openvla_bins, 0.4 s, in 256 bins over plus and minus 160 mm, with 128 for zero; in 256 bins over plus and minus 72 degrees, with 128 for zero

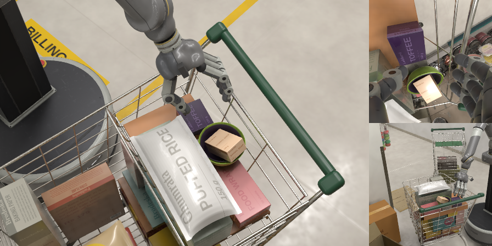R 46 -64 1277, 44 65 62, 88 -45 -15, 81, tips 0 -53 176, 30 51 178, 0 51 178, -30 51 178. Camera 2085, 0 -49 -87

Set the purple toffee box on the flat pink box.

101 119 139 119 117 112 134 128 128 128 128 128 128 128 128 128 128 128 128
